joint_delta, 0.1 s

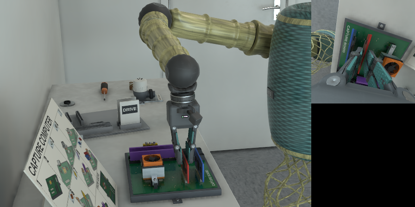R joints 105 -5 83 93 -75 -81 6, 560 337 85, 0 1 -100, 100 -1 0, 16. Torso joints 520. Camera 766 1522 626, -11 -94 -31, -99 12 -3

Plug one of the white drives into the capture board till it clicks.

R511507512501511488505500 T501
